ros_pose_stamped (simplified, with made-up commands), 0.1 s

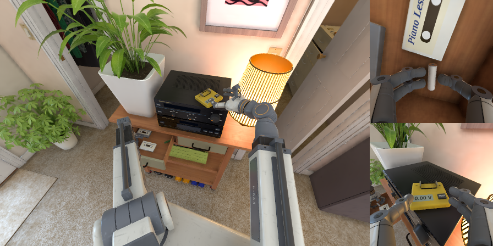R 617 81 425, 60 72 -34, 79 -59 13, 69, tips 0 -44 145, 12 43 146, -12 42 146. L 428 538 2, 0 0 -100, -94 -35 0, 20, tips 0 20 130, 12 -17 131, -12 -17 131. Camera 34 29 882, 61 23 -75, 36 -93 0
right_pose: {position: {x: 0.6167, y: 0.0808, z: 0.4254}, orientation: {x: -0.716, y: -0.400, z: -0.534, w: 0.208}}
right_gripper: {position: 0.0693}
right_thumb: {thumb_x: 0.0000, thumb_y: -0.0439, thumb_z: 0.1450}
right_index: {index_x: 0.0115, index_y: 0.0425, index_z: 0.1461}
right_middle: {middle_x: -0.0115, middle_y: 0.0424, middle_z: 0.1465}
left_pose: {position: {x: 0.4283, y: 0.5383, z: 0.0022}, orientation: {x: -0.821, y: 0.571, z: 0.003, w: 0.000}}
left_gripper: {position: 0.0199}
left_thumb: {thumb_x: 0.0000, thumb_y: 0.0197, thumb_z: 0.1296}
left_index: {index_x: 0.0115, index_y: -0.0174, index_z: 0.1307}
left_middle: {middle_x: -0.0115, middle_y: -0.0173, middle_z: 0.1308}

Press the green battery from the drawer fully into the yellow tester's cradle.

right_pose: {position: {x: 0.6166, y: 0.0808, z: 0.4254}, orientation: {x: -0.716, y: -0.400, z: -0.534, w: 0.209}}
right_gripper: {position: 0.0697}
right_thumb: {thumb_x: 0.0000, thumb_y: -0.0437, thumb_z: 0.1450}
right_index: {index_x: 0.0115, index_y: 0.0423, index_z: 0.1461}
right_middle: {middle_x: -0.0115, middle_y: 0.0422, middle_z: 0.1465}
left_pose: {position: {x: 0.4282, y: 0.5383, z: 0.0027}, orientation: {x: -0.821, y: 0.571, z: 0.003, w: 0.000}}
left_gripper: {position: 0.0209}
left_thumb: {thumb_x: 0.0000, thumb_y: 0.0194, thumb_z: 0.1297}
left_index: {index_x: 0.0115, index_y: -0.0188, index_z: 0.1305}
left_middle: {middle_x: -0.0115, middle_y: -0.0188, middle_z: 0.1306}
